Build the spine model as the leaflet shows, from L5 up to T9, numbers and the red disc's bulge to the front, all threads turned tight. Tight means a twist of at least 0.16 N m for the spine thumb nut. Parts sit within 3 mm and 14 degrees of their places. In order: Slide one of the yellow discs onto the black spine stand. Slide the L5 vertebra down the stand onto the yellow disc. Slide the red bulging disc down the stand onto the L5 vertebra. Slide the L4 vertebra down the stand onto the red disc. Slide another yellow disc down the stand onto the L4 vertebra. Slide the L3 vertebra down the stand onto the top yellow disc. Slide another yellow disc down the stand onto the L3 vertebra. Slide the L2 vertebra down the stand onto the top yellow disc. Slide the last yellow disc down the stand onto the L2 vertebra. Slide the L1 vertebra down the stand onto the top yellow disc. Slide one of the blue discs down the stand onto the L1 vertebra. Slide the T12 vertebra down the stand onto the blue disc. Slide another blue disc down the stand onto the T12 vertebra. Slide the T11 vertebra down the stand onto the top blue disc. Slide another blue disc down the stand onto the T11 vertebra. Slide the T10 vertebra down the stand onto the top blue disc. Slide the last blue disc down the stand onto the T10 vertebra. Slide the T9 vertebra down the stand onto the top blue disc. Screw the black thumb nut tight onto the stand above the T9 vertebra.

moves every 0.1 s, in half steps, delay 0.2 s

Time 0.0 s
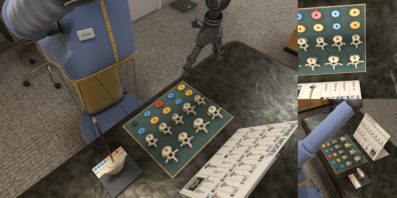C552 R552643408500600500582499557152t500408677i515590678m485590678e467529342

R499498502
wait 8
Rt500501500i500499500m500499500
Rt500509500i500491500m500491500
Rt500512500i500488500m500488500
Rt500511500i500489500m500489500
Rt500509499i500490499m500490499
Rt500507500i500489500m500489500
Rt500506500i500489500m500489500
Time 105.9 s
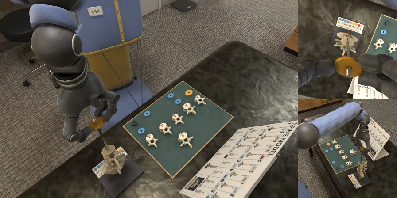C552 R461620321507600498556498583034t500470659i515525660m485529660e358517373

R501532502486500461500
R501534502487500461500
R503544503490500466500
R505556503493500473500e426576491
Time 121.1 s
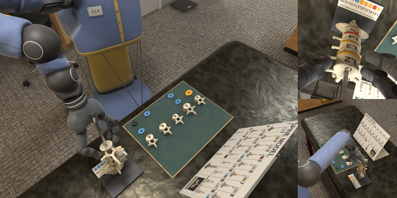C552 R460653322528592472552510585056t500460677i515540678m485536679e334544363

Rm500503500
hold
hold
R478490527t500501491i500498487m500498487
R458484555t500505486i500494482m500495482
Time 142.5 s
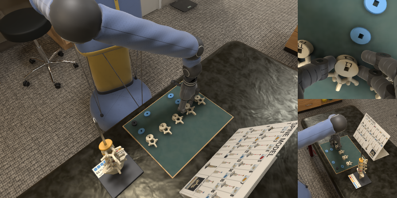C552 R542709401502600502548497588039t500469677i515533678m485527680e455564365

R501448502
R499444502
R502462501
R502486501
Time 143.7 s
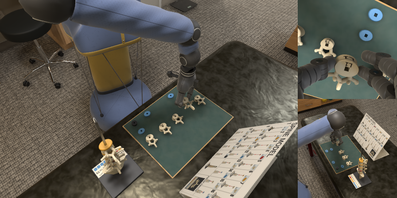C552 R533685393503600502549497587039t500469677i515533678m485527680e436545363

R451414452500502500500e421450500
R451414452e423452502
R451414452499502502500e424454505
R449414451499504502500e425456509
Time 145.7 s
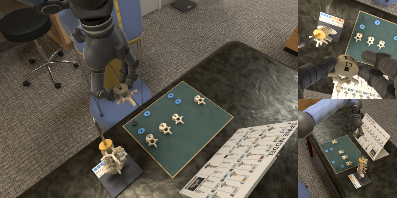C552 R474598335507600501554495584039t500469677i515533678m485527680e366506381

R454516457
R475528479
R493522494
hold
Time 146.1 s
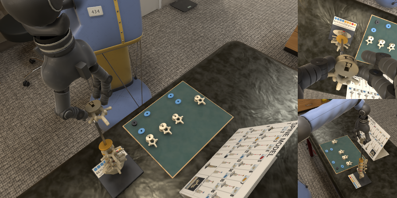C552 R461600323507600502555495584039t500469677i515533678m485527680e361508380

hold
hold
R499504504500502500500
R499512504
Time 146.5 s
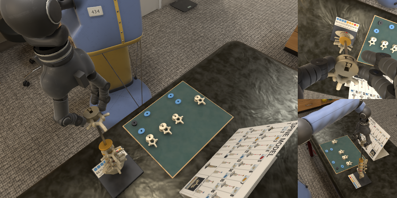C552 R461602322506600501555496584039t500469677i515533678m485527680e360508380

R501518504
R501518504
R501520504
R501524504
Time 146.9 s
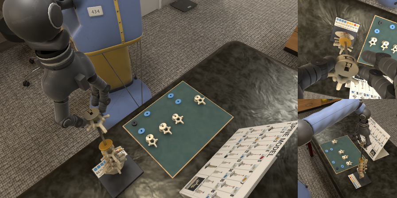C552 R460605322506600501555496583039t500469677i515533678m485527680e360510378

R501534504499500498500
R501542502497500495500e482526483
R499544504489500489500
R498544508480500482500
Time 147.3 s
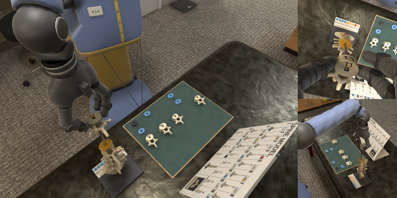C552 R461612322507600501555496583039t500469677i515533678m485527680e357514375

R495546509475500477500e402568478
R496550507474500474500e400586473
R497556505475500477500e413582479
R498560506478500480500
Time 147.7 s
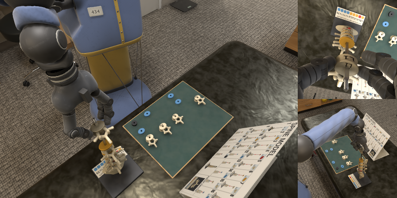C552 R460623323519597486555501583039t500469677i515533678m485527680e339527372

R503564505
R501568504495500495500
R501554502e494530484
R501532504
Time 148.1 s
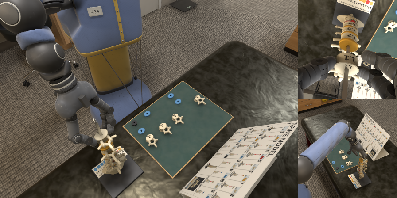C552 R460637323530592475556505583039t500469677i515533678m485527680e331538368

R501510504
R499502504
hold
hold
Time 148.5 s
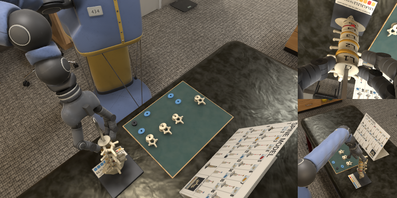C552 R460644323531592474556505583039t500469677i515533678m485527680e331540367

Rt500493500i500506500m500505500
Rm500504500
hold
Rt500493500i500502500m500504499
Rt500496500
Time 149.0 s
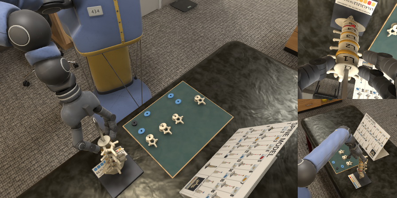C552 R460644323531592474556505583048t500464677i515537678m485530680e331540367

Rt500498500m500503499
Rm500504499
Rm500505500
Rm500505500
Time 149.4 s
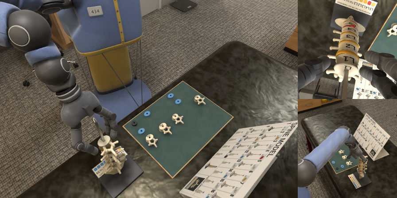C552 R460644323531592474556505583054t500459677i515538678m485533679e331540367

hold
hold
R478490529t500499491i500500487m500500487
R458486555t500503486i500496482m500496482
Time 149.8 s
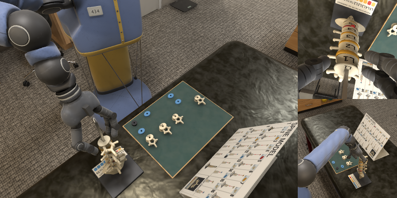C552 R460644323531592474556505583056t500460677i515538678m485538678e331540367

R463498571503502503500t500505483i500496484m500496484e466500518
R484522574507506506500t500507489i500493492m500494492e505492503
R521552568510508511500i500497498m500498498
R547572556513510514500t500504498i500496499m500496499
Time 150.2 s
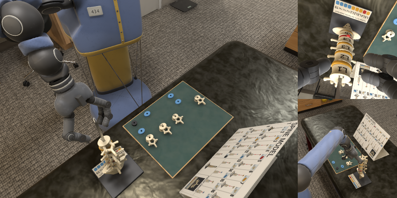C552 R453644334529592475557504582047t500464662i515533661m485533661e325539370

R557578550515510514500t500503500i500498500
R555576550513510512500t500494506i500497499m500496499e606508458
R553576551512510509500t500498503i500499500m500499500e607514462
R555576552511510511500t500502499
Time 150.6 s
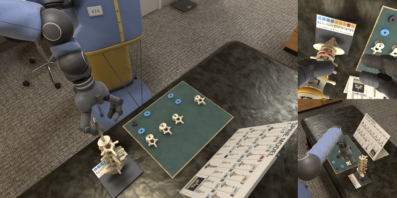C552 R462660346519597482562502578038t500469659i515529660m485529660e348539361

R556576552513510512500
R557576550513510512500e609540465
R555578550512510509500t500501499e605540472
R553576549512510509500
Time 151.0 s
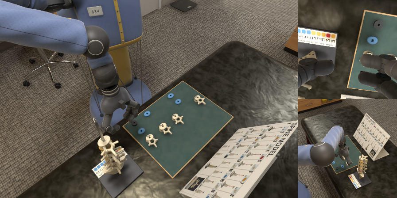C552 R474677357509599490568501573037t500469659i515529660m485528660e373544353

R546564543510508509500
R536550535509506506500
R520526520505504503500
hold
